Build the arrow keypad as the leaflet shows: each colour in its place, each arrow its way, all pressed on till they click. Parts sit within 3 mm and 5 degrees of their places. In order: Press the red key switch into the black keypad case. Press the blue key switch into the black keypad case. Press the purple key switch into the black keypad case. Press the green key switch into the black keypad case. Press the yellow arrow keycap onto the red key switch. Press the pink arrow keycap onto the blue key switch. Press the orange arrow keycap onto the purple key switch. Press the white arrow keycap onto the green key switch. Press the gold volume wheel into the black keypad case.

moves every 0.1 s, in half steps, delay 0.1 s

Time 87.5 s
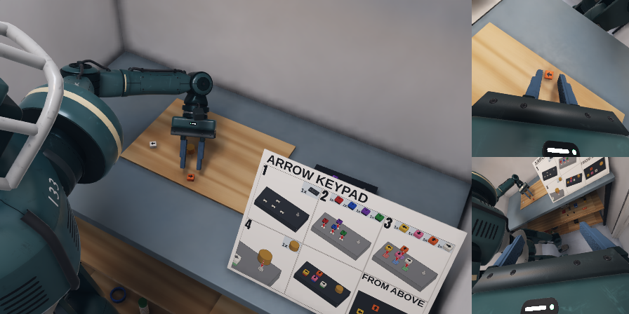C547 R473672287519555582583535457110e397675224 L477756470493574433400500510031e416691477

L498516490
hold
L500504497
L500502500
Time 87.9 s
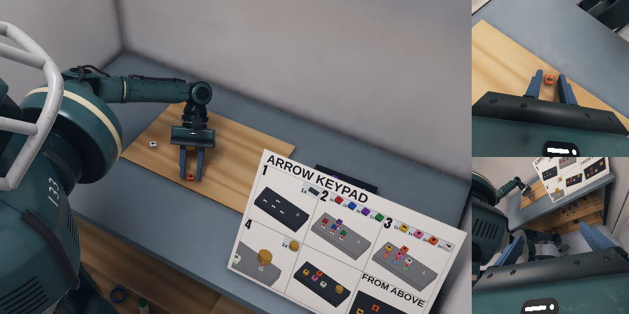C547 R473672287519555582583535457110e397675224 L476760468494574433400500510031e416693476

L500500500
hold
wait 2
L500500500501500501469
hold
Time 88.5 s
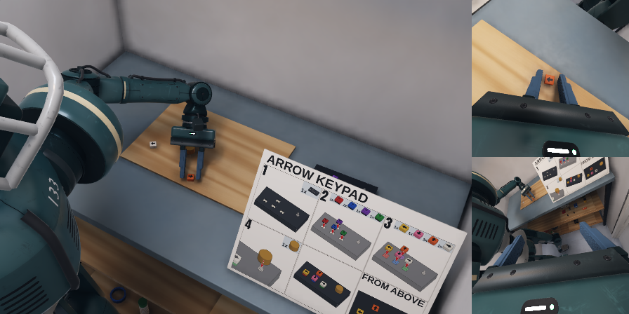C547 R473672287519555582583535457110e397675224 L476760468494574433400500510031e416693476

hold
hold
hold
hold
